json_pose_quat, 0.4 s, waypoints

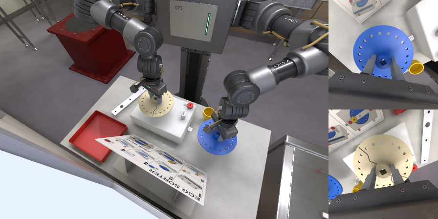R 487 -52 203, 0 0 -100, -36 -93 0, 39. L 538 258 149, 1 0 -100, -80 -60 0, 39. Base. Camera 867 176 787, -49 -24 -84, -36 93 -6
{"right": {"position": [0.487, -0.052, 0.203], "rotation": [0.000, 0.983, -0.183, 0.002], "gripper": 0.039}, "left": {"position": [0.538, 0.258, 0.149], "rotation": [0.000, -0.894, 0.447, -0.004], "gripper": 0.039}, "base": [0.000, 0.000, 0.000]}

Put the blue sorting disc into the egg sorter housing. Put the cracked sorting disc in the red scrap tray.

{"right": {"position": [0.554, -0.145, 0.202], "rotation": [0.000, 0.983, -0.184, 0.001], "gripper": 0.031}, "left": {"position": [0.516, 0.167, 0.202], "rotation": [0.000, -0.894, 0.448, -0.001], "gripper": 0.030}}
